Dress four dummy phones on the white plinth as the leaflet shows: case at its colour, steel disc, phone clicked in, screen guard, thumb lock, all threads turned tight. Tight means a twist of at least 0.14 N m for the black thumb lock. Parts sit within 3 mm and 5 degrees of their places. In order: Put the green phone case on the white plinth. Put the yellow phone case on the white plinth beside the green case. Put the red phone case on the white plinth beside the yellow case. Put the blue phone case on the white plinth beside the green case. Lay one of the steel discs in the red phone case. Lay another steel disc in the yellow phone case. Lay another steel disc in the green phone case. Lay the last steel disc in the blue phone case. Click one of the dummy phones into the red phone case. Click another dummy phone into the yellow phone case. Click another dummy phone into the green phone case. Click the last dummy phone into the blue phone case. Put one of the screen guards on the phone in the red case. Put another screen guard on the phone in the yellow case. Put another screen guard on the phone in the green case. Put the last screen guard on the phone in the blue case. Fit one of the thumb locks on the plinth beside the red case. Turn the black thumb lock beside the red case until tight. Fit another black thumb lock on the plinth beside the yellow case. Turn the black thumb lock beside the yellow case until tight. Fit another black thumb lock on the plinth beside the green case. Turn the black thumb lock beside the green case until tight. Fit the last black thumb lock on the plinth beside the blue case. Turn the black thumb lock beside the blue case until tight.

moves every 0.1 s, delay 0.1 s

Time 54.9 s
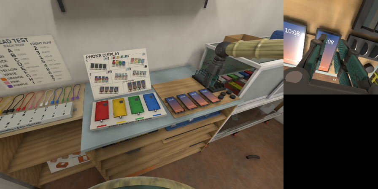C541 R621613414500600500595501531026e652522302

R530505511
R519505507500499499500
R508503503
R501500501
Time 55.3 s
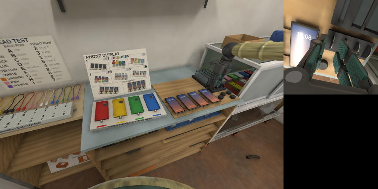C541 R631615417500600499595500532026e653526303

hold
hold
hold
hold
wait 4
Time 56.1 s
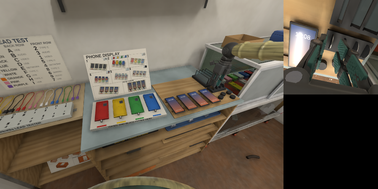C541 R631615417500600500595500532026e653525303

R499499499
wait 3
R499506502
R500512503501501500500
R500515502
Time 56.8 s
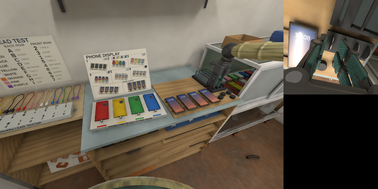C541 R631618418500600500595500532026e653526304

R500513500
R499507499
hold
R499499500
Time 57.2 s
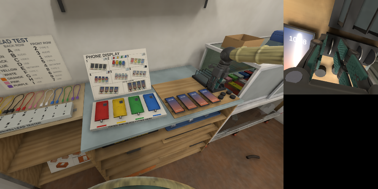C541 R631621418500600500595500531026e653527304

hold
R499499500500500500474
hold
hold
hold
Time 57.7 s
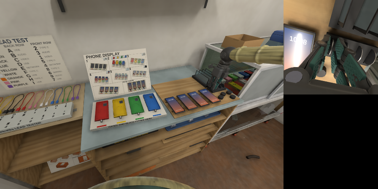C541 R631621418500600500595500531001e653527304

hold
hold
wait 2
R500490500e502501498
R497480499e501496496
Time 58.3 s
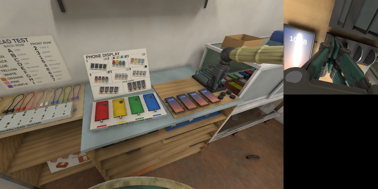C541 R631620418500600500595500531001e653527304

R482478494500500499500
R463481489500500498500
R450488486501501497500e490481499
R446495485501501497500e488483502
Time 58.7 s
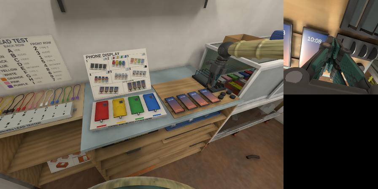C541 R618612414503600502595497531001e651520302

R445499484501500497500e484482506
R444500484500500497500e482482508
R443499484500501497500e479482510
R443499484501501497500e476481511
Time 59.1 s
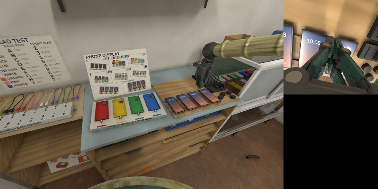C541 R594612407508600503595491530001e642512306

R444499484501501497500e474481512
R445499484501501497500e472482513
R445500484501500497500e469483514
R444500484500500497500e466483515
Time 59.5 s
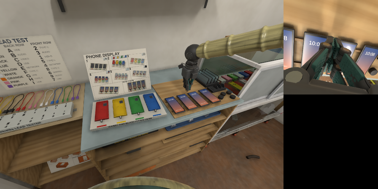C541 R570612400514599505595486529001e630504311

R444499484500501498500e464483516
R444499484501501497500e462483515
R444499484501501497500e460485515
R444499484501500497500e458486514
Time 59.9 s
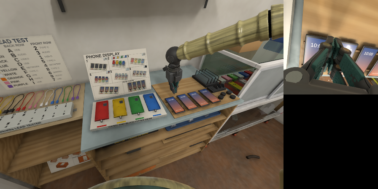C541 R546612393519598506594481527001e613496318

R445500484501500497500e456487514
R445500484501501497500e454489513
R445499485501501498500e453490512
R444499485500501497500e451491511
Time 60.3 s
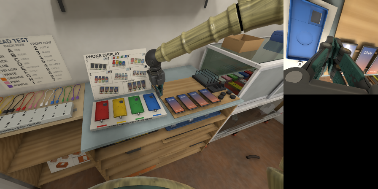C541 R522612386523597507593476526001e592491324

R444500484500500497500e450493510
R444501484501500497500e449495508
R445499484501501497500e449496506
R445499484501501497500e449498505
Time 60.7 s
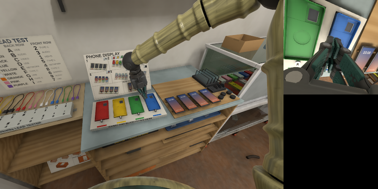C541 R498612380528596508592471525001e570489328

R444500484501500497500e448500504
R444500484501500497500e448502502
R445500484501501497500e448503500
R445500484501501497500e448505499
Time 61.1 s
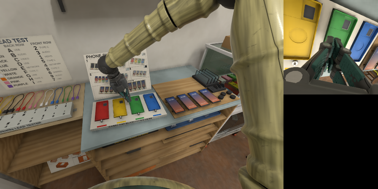C541 R474612373533594509591466524001e547489329

R444500484501501497500e448507498
R445501484501500497500e449509496
R449504486501500498500e452511496
R455508487501501498500e457513497
